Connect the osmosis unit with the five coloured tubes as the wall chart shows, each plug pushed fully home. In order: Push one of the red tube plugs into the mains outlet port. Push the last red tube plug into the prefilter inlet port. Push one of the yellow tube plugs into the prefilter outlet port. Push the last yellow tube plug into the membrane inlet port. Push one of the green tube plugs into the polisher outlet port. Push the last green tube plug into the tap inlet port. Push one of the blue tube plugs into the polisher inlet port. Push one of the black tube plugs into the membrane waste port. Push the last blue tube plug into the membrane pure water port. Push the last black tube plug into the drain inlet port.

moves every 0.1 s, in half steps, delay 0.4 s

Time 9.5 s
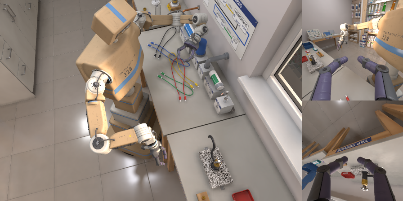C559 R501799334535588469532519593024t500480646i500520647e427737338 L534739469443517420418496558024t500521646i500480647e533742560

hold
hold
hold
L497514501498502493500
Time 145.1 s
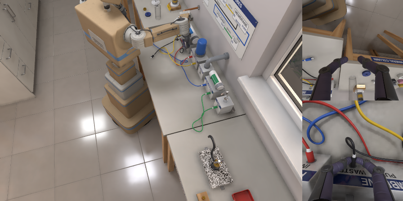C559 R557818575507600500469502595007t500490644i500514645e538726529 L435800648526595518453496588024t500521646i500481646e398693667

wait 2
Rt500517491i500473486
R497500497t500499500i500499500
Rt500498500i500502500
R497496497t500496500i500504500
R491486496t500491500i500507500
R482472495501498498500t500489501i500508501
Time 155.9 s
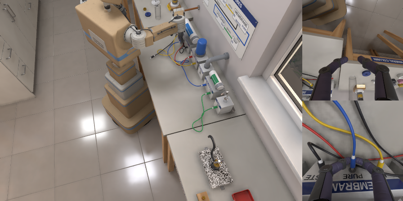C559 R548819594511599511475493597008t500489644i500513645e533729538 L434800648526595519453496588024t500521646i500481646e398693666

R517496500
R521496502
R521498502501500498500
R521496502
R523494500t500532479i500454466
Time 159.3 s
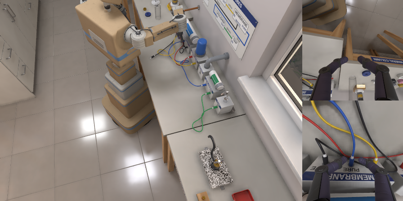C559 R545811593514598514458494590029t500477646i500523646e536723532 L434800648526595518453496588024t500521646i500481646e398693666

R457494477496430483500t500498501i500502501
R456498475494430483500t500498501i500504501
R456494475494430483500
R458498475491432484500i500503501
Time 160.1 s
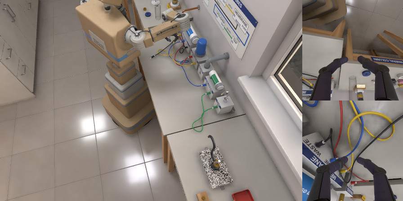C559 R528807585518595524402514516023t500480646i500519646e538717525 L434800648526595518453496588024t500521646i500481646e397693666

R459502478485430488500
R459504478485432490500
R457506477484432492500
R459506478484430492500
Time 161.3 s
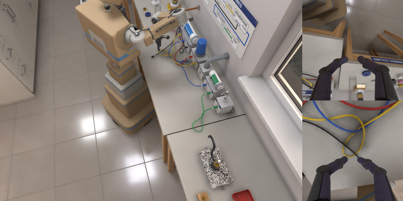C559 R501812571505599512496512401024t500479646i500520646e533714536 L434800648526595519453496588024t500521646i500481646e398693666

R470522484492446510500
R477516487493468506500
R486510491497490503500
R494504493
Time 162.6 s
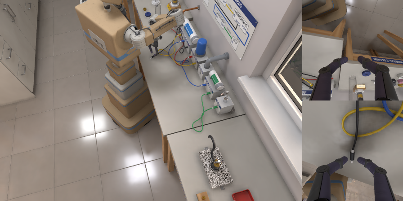C559 R489820564493600496562501421024t500479646i500520646e530721543 L434800648526595518453496588024t500521646i500481646e398693666

R499516497
R499508497
R499506497t500505500i500497501
Rt500504500
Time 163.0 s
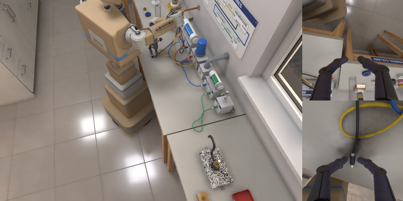C559 R489826565494600497560501420024t500479646i500520646e530725544 L434800648526595519453496588024t500521646i500481646e397693666

R499508497t500505500
Rt500505500i500496500
hold
Rt500505500i500496501
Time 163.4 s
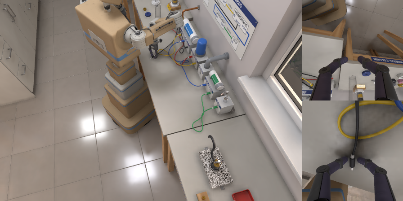C559 R489827565494600497560501420022t500481646i500519646e530726544 L434800648526595519453496588024t500521646i500481646e397693666

Rt500504500i500497501
Rt500504500i500497501
R500508496t500506498i500492498
Rt500519490i500473486
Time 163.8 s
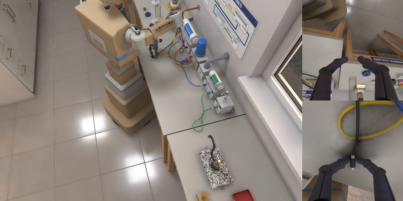C559 R489827565494600497560501420015t500485646i500517646e530726544 L434800648526595518453496588024t500521646i500481646e397693666

Rt500530481i500458471
Rt500533478i500454466
Ri500455467
hold
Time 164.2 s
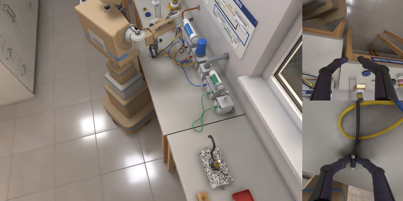C559 R489827565494600497560501420012t500487646i500515646e530726544 L434800648526595518453496588024t500521646i500481646e397693666

Rt500531480
hold
hold
R506490490
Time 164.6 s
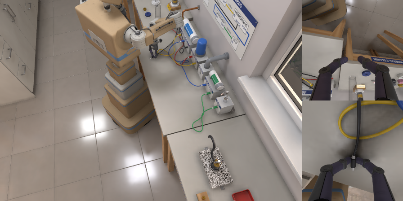C559 R489828565494600497560501420008t500490644i500514645e530726544 L434800648526595518453496588024t500521646i500481646e397693666

R513476482498504499500
R520458476497520497500
R524446471495540496500
R529444464492558493500
R534450457491566490500
R535458453491570490500e513462460
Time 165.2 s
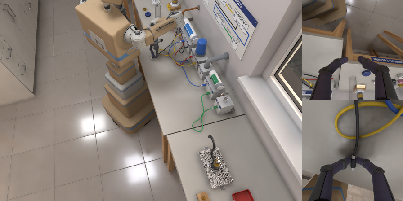C559 R492823562495600496555500416008t500490644i500514645e532722541 L434800648526595518453496588024t500521646i500481646e397693666

R534466451491570490500
R533472446492568488500
R537478443494570487500
R538484440494570487500
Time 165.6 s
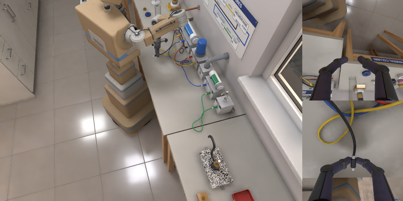C559 R499813553498600493510493401008t500490644i500514645e535713532 L434800648526595518453496588024t500521646i500481646e397693666

R536488441494568487500
R536490441495570485500e509488450
R537490443496568483500
R540492445496568483500
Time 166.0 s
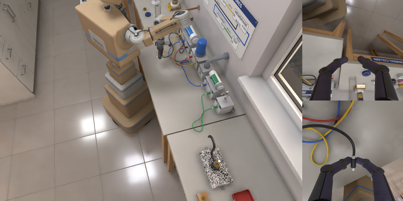C559 R507808541502599489459491409008t500490644i500514645e539710520 L434800648526595518453496588024t500521646i500481646e397693666

R545494444498570484500
R548496448498568482500
R548498452499568480500
R551500455499568480500e497502452
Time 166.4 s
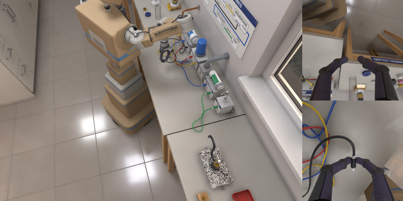C559 R515807529506599485419496442008t500490644i500514645e540708508 L434800648526595518453496588024t500521646i500481646e397693666

R554502459502568479500e496504454
R557504462502568479500
R559506463502568479500
R559508465502566477500
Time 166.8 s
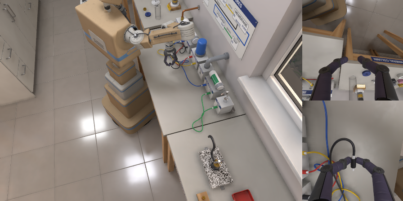C559 R526807518509598481401507489008t500490644i500514645e540709494 L434800648526595519453496588024t500521646i500481646e397693666

R558508466502566477500
R558508466505566476500
R559510469506566474500e497508486
R559516473506566474500
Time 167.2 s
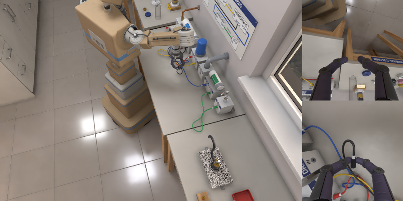C559 R539808510513596477410522539008t500490644i500514645e539712484 L434800648526595519453496588024t500521646i500481646e397693666

R558522482506564474500
R554530493507558477500
R551532507506548479500
R539522511503528486500
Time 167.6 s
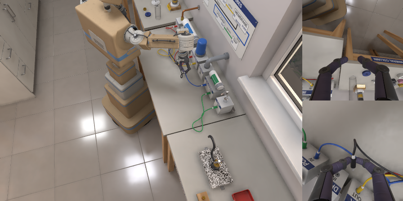C559 R551811503517595473440531574008t500490644i500514645e538714480 L434800648526595519453496588024t500521646i500481646e397693666

R527510508e505514515
R516502504e502512505
R506498500
hold
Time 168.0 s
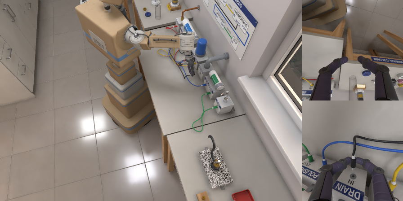C559 R563818503520593470479534592008t500490644i500514645e541718485 L435800648526595519453496588024t500521646i500481646e397693666

hold
hold
hold
hold
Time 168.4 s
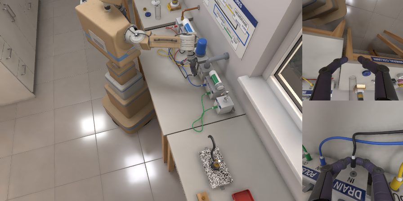C559 R566819503520593470480534592008t500490644i500514645e541720485 L434800648526595519453495588024t500521646i500481646e397693666

R500496500500498494500
R503496503503496486500
R505496504
R507496503501498496500
R511496504i500455466
R511496504
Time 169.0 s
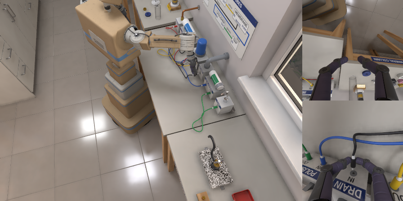C559 R567819504525592471480534592008t500490644i500514645e540720484 L435800648526595519453495588024t500521646i500481646e397693666

R509498504e501508503
R506498502e502514501
hold
R500496500
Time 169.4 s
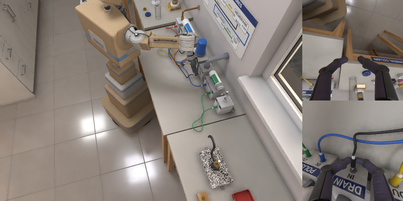C559 R569818504527592472480534592008t500490644i500514645e541720485 L435800648526595519453495588024t500521646i500481646e397693666

hold
hold
R506496502
R511498504
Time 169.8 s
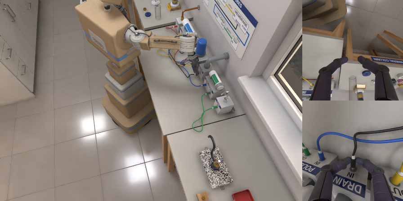C559 R570819505526592472479534592008t500490644i500514645e541722484 L434800648526595519453496588024t500521646i500481646e398693666

R515496506
R519496507
R519496507
R521496508
R521496508
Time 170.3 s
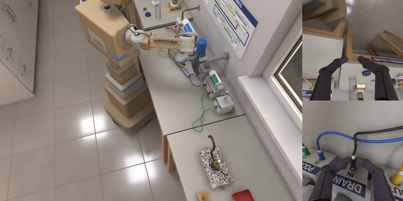C559 R571819505526592472479534592008t500490644i500514645e541722485 L434800648526595519453496588024t500521646i500481646e398693666

R521496508
hold
hold
R509496504
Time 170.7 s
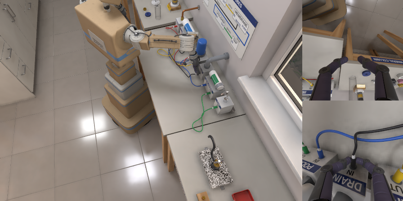C559 R573818506526592471479534592008t500490644i500514645e541722487 L434800648526595519453496588024t500521646i500481646e397693666

R504496501
R498496499
R494496498
R494496498
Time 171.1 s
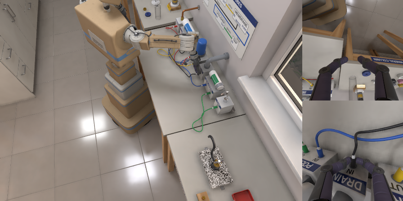C559 R573819505526592471479534592008t500490644i500514645e541722487 L434800648526595519453496588024t500521646i500481646e397693666

R494496498
hold
hold
Rt500517491i500474487
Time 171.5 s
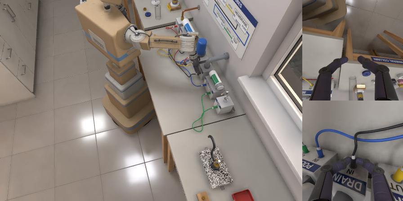C559 R573819505527592472479534592008t500490644i500514645e541722485 L435800648526595519453496588024t500521646i500481646e397693666

Rt500499500i500499500
Rt500498500i500502500
R496498499t500496500i500503500
Rt500492500i500507500
Rt500490501i500508501
Ri500506501
Ri500502501
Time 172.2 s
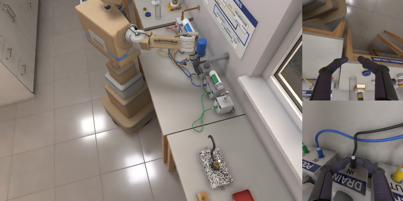C559 R573819505527592472479534592012t500487645i500516645e541722485 L435800648526595519453495588024t500521646i500481646e398693666

hold
hold
R494488500
R488476498
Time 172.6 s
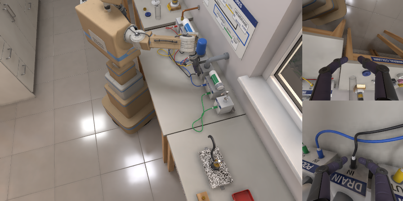C559 R572819505527592472480534592030t500477645i500523646e541722485 L435800648526595519453495588024t500521646i500481646e398693666

R478462500503496499500
R469450509506492500500
R456442530513482499500
R445444554522472500500
R440452578524464499500t500502500i500496499
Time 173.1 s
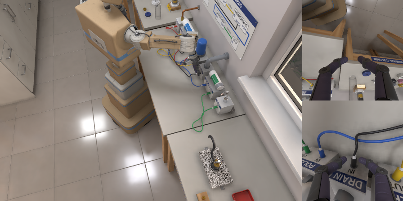C559 R571816505527592472479534592030t500477646i500523646e540720483 L435800648526595519453495588024t500521646i500481646e398693666

R442466591525460497500t500512497i500482494e497482501
R439474603523458496500t500504499i500494498
R439480603519460496500t500513496i500481493
R439486603515460499500t500495502i500508503
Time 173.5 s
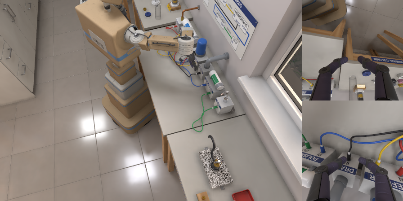C559 R563806512531594485467525591030t500477646i500523646e538718476 L434800648526595519453495588024t500521646i500481646e398693666

R439492603511460500500i500509504
R444494596506464500500
R450496586504470500500
R458496570504474501500e502490563
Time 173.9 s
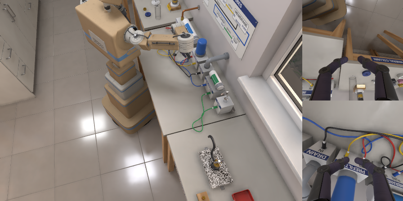C559 R552800533535593510442513581010t500485644i500511643e539714480 L434800648526595519453495588024t500521646i500481646e397693666

R464496559504478501500
R473496543502486501500
R480498529
R487498517500498500500
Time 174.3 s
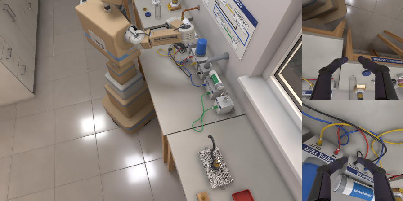C559 R539800557530592524422510562023t500480646i500519647e541711500 L434800648526595519453495588024t500521646i500481646e397693666

hold
R498496499
hold
hold
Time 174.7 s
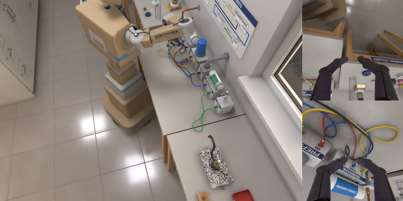C559 R534799565528592527417509555024t500479646i500520647e541711508 L434800648526595519453496588024t500521646i500481646e397693666

hold
hold
hold
hold
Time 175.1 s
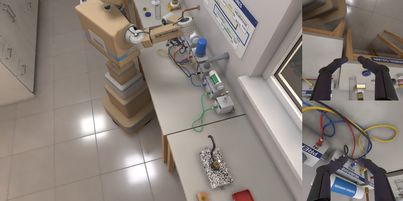C559 R534799566528592527417509554024t500479646i500520647e541711508 L434800648526595519453496588024t500521646i500481646e397693666

hold
hold
hold
hold
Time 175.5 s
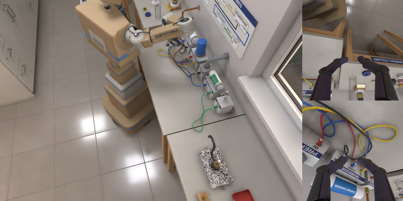C559 R534799566528592527417509554024t500479646i500520647e541711508 L434800648526595519453496588024t500521646i500481646e397693666

hold
hold
hold
hold
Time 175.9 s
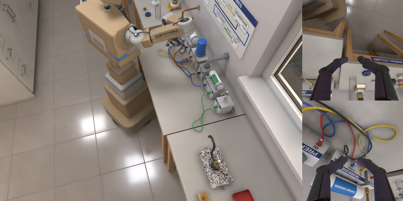C559 R534799566528592527417509554024t500479646i500520647e541711508 L434800648526595519453496588024t500521646i500481646e397693666

done
